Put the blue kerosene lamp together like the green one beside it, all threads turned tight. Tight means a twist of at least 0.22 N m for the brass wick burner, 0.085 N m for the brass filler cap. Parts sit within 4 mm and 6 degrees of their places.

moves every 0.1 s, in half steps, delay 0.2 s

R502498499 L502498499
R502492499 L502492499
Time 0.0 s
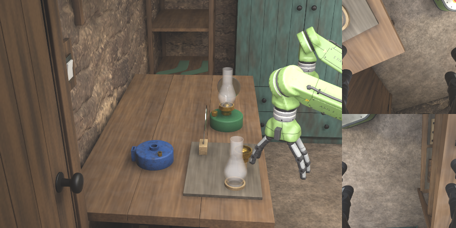C525 R613664602500600500401500516126t518426647i518574647m482574647r482426647e677628567 L572664509500600501583501444126t518574647i518426647m482426647r482574647e643617483

R502478499e498482500 L502478499e498480500
R502462499e500466500 L502462499e498466500
R502454499e500456500 L503454497e498456500
R503458497e500460500 L503460497e498458500
R503470497e500470500 L502470499e500468500
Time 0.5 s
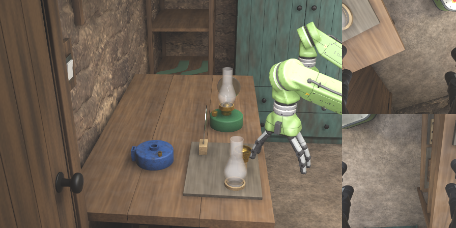C525 R613658602500600500401500516126t518426647i518574647m482574647r482426647e677624567 L572658509500600501583501444126t518574647i518426647m482426647r482574647e643613483

hold
hold
hold
hold
hold
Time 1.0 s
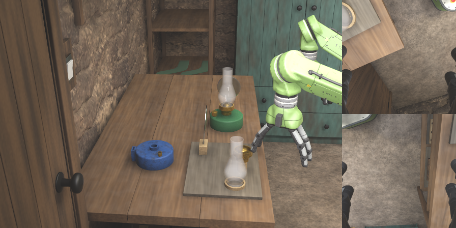C525 R613654602500600500401500516126t518426647i518574647m482574647r482426647e677618567 L572654509500600501583500444126t518574647i518426647m482426647r482574647e643607483

R483476510504500507500 L503470497
R462452522509500514500e476486513 L503442497e496482501
R443432532511500521500 L502430499
R434424536513500524500 L502442499
R429416539514500526500e453486526 L502462500e498462501
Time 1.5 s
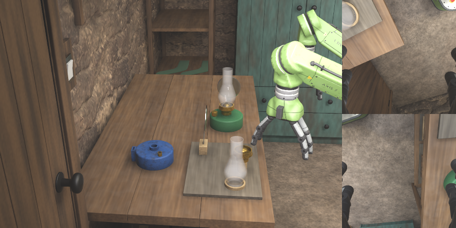C525 R608648605493600503402493516126t518426647i518574647m482574647r482426647e675617568 L572647508499600501583501444126t518574647i518426647m482426647r482574647e643605483

R427416540514500526500e451484525 L502484499
R429418539514500528500e452486528
R434422536514500526500 L503500497
R448434529513500522500 L502496499
R462450520510500517500
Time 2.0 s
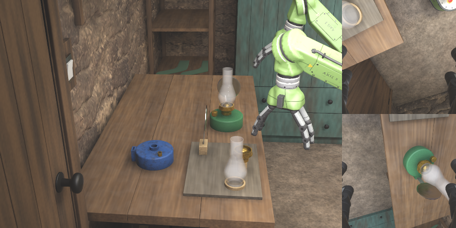C525 R588627616472595515406470514126t518426647i518574647m482574647r482426647e663613575 L572640509500600501583500444126t518574647i518426647m482426647r482574647e642599483

R481474510
R493488502
hold
hold
hold
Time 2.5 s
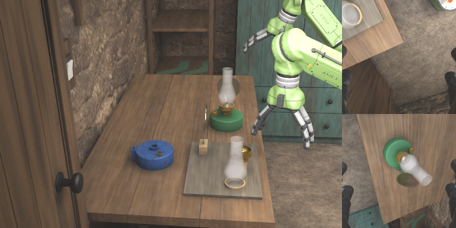C525 R581619620463591520409460512126t518426647i518574647m482574647r482426647e656611578 L572640509500600501583500444126t518574647i518426647m482426647r482574647e642599483

hold
hold
R505496497 L505498497
L505496495
R505496497
L503498497
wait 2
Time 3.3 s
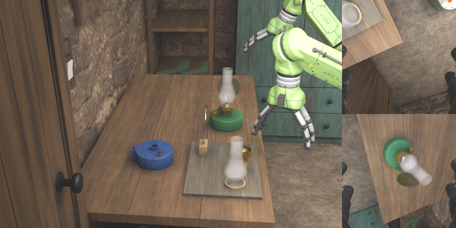C525 R581619620463591520409460512126t518426647i518574647m482574647r482426647e656611578 L572640508500600501583500444126t518574647i518426647m482426647r482574647e642599483

B504497498
B511492495
B520485491
B528479487
B535473484
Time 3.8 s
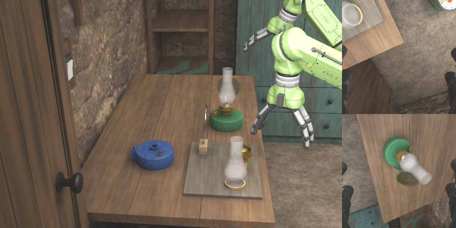C525 R581618621463591520409460513126t518426647i518574647m482574647r482426647e655611580 L571639510500600501583501444126t518574647i518426647m482426647r482574647e640599484

B541469481
B546465479
B550462477
B552459476
B553458475
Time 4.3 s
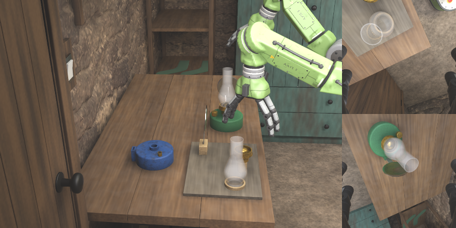C525 R566619641464591522410460518126t518426647i518574647m482574647r482426647e639611595 L550640531500600501579500439126t518574647i518426647m482426647r482574647e619599501

B554458474
B553460475
B551461476
R503496495 B547464478
B542468480
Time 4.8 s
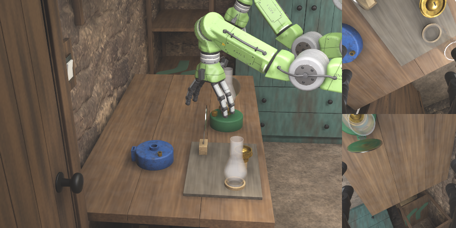C525 R549619673467591525412460526126t518426647i518574647m482574647r482426647e617611620 L523640564500600501574500432126t518574647i518426647m482426647r482574647e589599528

B536473483
B530477486
B522483490
B514489494
hold
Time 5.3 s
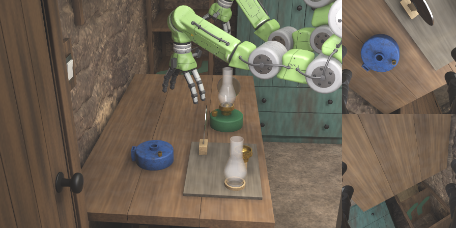C525 R538619697468591527414460532126t518426647i518574647m482574647r482426647e603611640 L505640591500600501569500427126t518574647i518426647m482426647r482574647e568599550

hold
hold
hold
hold
hold
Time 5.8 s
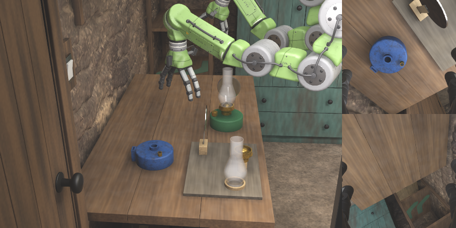C525 R537618701469591528414460533126t518426647i518574647m482574647r482426647e600611643 L502640594500600501568501427126t518574647i518426647m482426647r482574647e565599554

hold
hold
hold
hold
hold
